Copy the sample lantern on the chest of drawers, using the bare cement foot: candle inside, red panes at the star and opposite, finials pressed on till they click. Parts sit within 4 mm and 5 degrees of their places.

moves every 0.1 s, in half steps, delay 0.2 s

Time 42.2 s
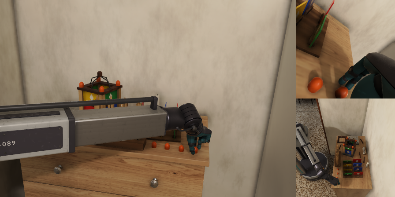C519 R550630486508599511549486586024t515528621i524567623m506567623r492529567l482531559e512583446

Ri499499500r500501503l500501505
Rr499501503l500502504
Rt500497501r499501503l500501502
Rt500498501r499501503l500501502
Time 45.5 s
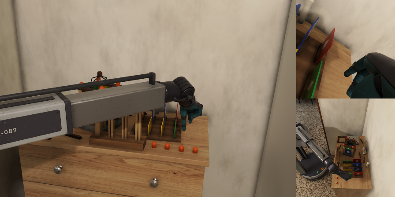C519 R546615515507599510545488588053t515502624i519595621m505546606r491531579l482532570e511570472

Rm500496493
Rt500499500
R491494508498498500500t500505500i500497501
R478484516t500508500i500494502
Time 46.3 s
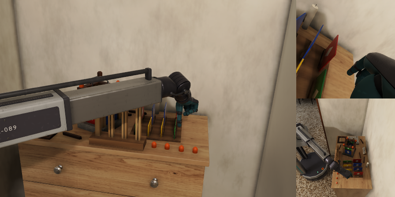C519 R540611520506599508543490589051t515500622i516596621m506536587r491531579l482532570e508567475

R422464568494494501500t500509500i500493501
R421472571494494501500t500507500i499494501
R423478570496494503500i499492501
R421482572496494503500t500503500i500491501
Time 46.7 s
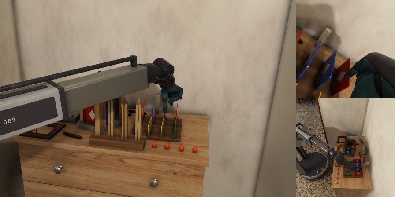C519 R524603533506600505540493591034t515513622i516588622m506536587r491531579l482532570e496559486

R419486573496494501500t500503500i500489500
R419488571496494501500t500504500i500489500
R421490569496494503500t500506500i500494500
R419494569496494503500t500506500i500497500
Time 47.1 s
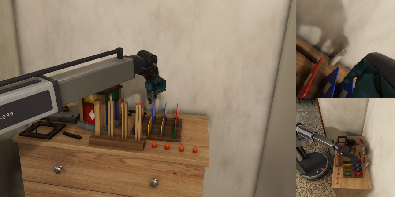C519 R508600547505600502536496593024t515517622i515576623m506536587r491531579l482532570e482554500

R416496567498494500500t500497500i500498500r500500499
R414498566498494500500t500503499i500491499m500500498r500500497l501500499
R414500564498494500500t500501500i500499500m500501500r500500499l501500501
R413502562498494500500t500502500i500499500
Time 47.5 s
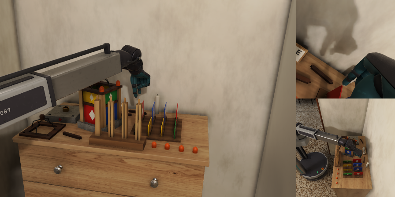C519 R492598560504600500533499594017t515522622i515572623m506536587r491531578l482532570e469552513

R411504558498494502500t501507499i501495499m500499499r500499498l501500500
R408510556498494502500t500502500i500502500m500500501r500499500l500500501
R408514554500494500500m500500501r501500500
R407518551500494500500r500501500
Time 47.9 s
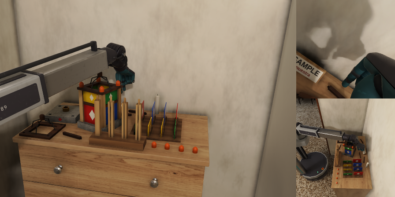C519 R471599574503600498528501596010t516526621i516565622m506536586r491531578l482532570e454552525

R409522546500492502500
R408524544500492502500
R408528542500492502500
R408532540500492502500r500499500
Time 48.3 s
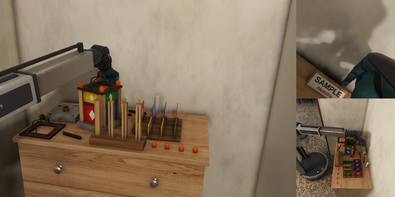C519 R452603584503600498523501597013t515525622i515570623m506537587r491532578l482532571e438555534

R409536538500492502500
R411540536502492502500
R414546533502492502500
R422552530502492502500
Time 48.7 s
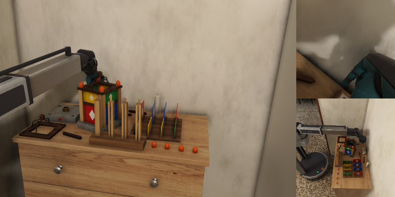C519 R432610593502600498518501598014t515525622i515570623m506537587r491531579l482532571e423561541

R439550525
R466544514500498502500
R487532506500498502500
hold
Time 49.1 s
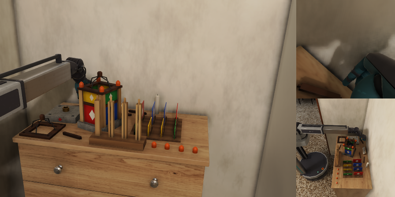C519 R417621599502600499513500599014t515525622i515570623m506537587r491531579l482532571e410570546

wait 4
R502500500
hold
R502500500
hold
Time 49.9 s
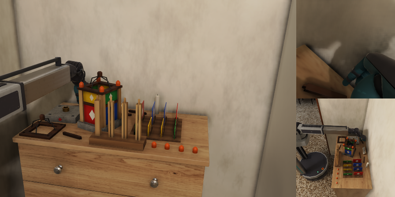C519 R417624599501600500513500599014t515525622i515570623m506537587r491531579l482532571e409574547

hold
R502514500
R502526500
R502530502
R502526502
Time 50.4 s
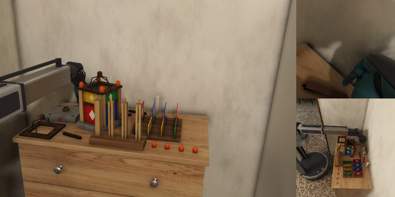C519 R417626599501600499513500599014t515525622i515570623m506537587r491531579l482532571e410575547

R500516500
R500506500
hold
hold
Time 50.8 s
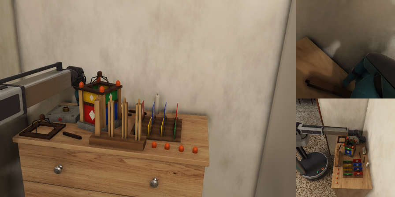C519 R417630599501600500513500599014t515525622i515570623m506537587r491531579l482532571e410580547

Rt500503500i500499500
Rt500505500i500497500
hold
Rt500504500i500497500
Rt500504500i500496499
hold
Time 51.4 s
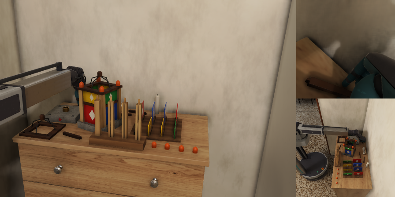C519 R417630599501600500513500599008t515529622i515567623m506537587r491531579l482532571e410580547

Rt499504500
Rt500504500i500502500
Rt500504500
Rt500504500i500503501
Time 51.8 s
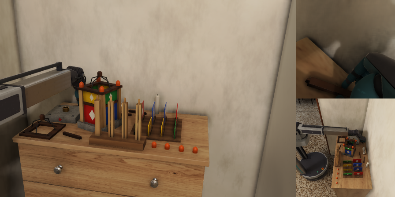C519 R417630599501600500513500599002t515533622i516564622m506537587r491531579l482532571e410580547

Rt500503500i500503501
Rt500504500i499500500
Rt500504500i500496499
hold
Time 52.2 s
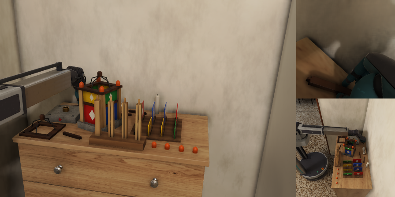C519 R417630599501600500513500599000t515538622i516568623m506537587r491531579l482532571e410580547

Rt499500500i500502501
Rt500504498i500500501m500499498r500500498l501500499
Rt501508496i501494499m500498496r500499496l501500497
Rt501512495i501488498m500498496l502499496
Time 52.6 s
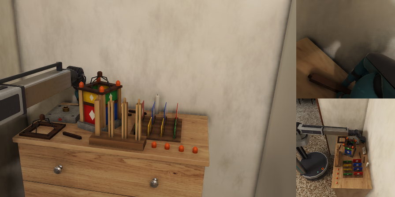C519 R417630599501600500513500599000t515539622i515567623m506537587r491531579l482532571e410579547

Rm500498496r500499496l502499496
Rm501498496r500499496l502500496
Rt500512496i501490498m501498496r500499496l501499496
Rm500498496r500499496l501499496
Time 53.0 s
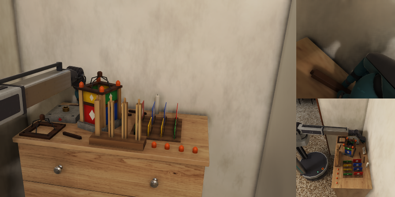C519 R417630599501600500513500599000t516541621i516564622m506536585r492530575l483531566e410580547

Ri501491498m500498496r500499496l501499496
R500492500r500499496
R500474500m500498496r500499496l500500498
R499450492500504500500m500499496r500499496
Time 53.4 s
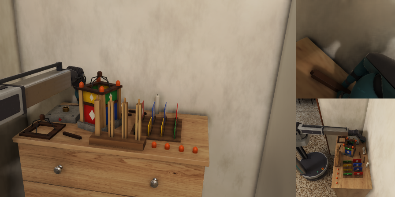C519 R417630599501600500513500599000t516541622i516563622m506535583r492529570l484530560e410580547

R495430481500508500500
R488416468500514500500m501499496r500500497l500501499
R484414456500518500500
R483416448500522500500m501499496r500500497l500501499
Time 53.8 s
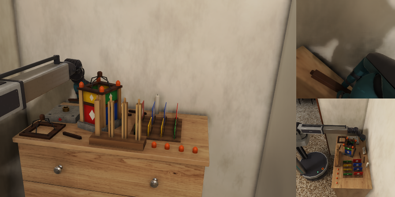C519 R416619596501600500517500599000t516541622i516564622m506534580r492528567l483530558e409571545

R482416444500524500500
R482418444498524500500m500499496r500501498
R482420444498524500500m500499496l501500500
R480418445498524500500
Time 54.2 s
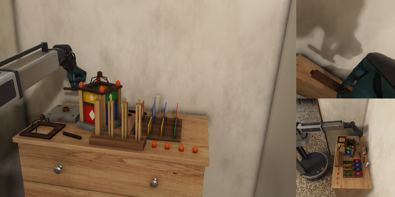C519 R413600585501600500533500595000t516541622i516564622m507534578r492528565l483531557e402556534

R480418443498524500500m500499496r499500498
R482420444498524500500
R483426448498522500500m500499496
R484436456498520500500
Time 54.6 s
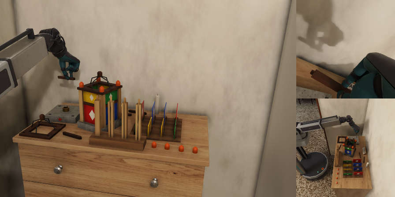C519 R409583572501600500549500587000t516542622i515564622m507533574r492529564l483531556e394541524

R488452468500514500500
R495472483500508500500
R499488494
hold
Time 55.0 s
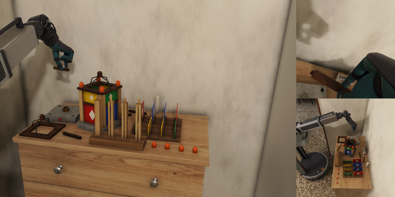C519 R406571564500600500560499580000t515542622i515564622m507533571r492528564l483531556e388530516

R500500502498500500500
hold
hold
B500498500
